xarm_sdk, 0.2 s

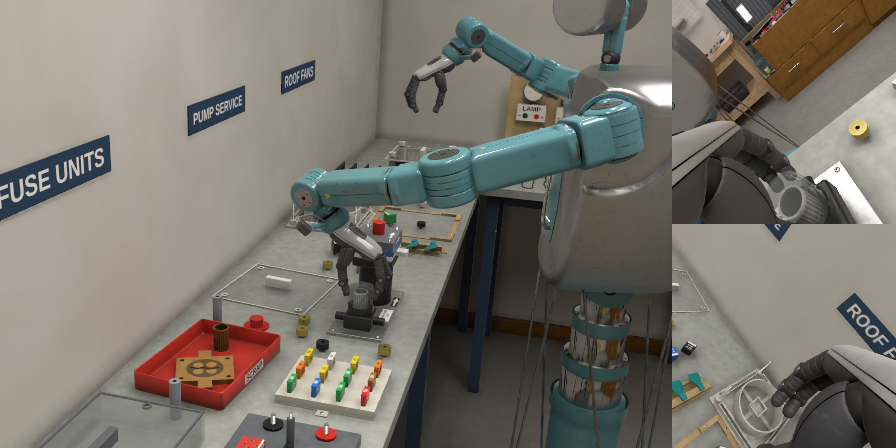R 473 -339 345, 0 0 -100, 97 26 0, 36, tips 14 21 124, 24 72 125, 6 73 125. L 486 294 83, -1 1 -100, 99 11 -1, 40, tips 16 -19 124, 24 -74 126, 6 -75 124. Base. Camera 190 1695 699, 23 -92 -32, -97 -26 4
right.set_servo_cartesian([473.4, -339.3, 344.7, 179.8, 0.2, 105.0])
right.set_gripper_position(320)
right.move_thumb(14.5, 21.5, 124.1)
right.move_index(23.8, 72.5, 125.1)
right.move_middle(6.3, 72.7, 125.3)
left.set_servo_cartesian([485.9, 294.3, 83.3, -179.6, -0.3, 96.2])
left.set_gripper_position(357)
left.move_thumb(15.7, -19.1, 124.3)
left.move_index(24.4, -74.2, 125.7)
left.move_middle(5.8, -74.6, 124.5)
base.move(0.0, 0.0, 0.0)

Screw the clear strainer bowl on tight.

right.set_servo_cartesian([473.0, -339.1, 345.0, 179.8, 0.2, 105.0])
right.set_gripper_position(319)
right.move_thumb(14.6, 21.2, 124.1)
right.move_middle(6.3, 72.8, 125.3)
left.set_servo_cartesian([485.2, 295.3, 82.8, -179.3, -0.8, 81.5])
left.set_gripper_position(240)
left.move_thumb(15.7, -21.0, 124.3)
left.move_index(23.9, -73.2, 125.7)
base.move(0.1, 0.0, 0.0)
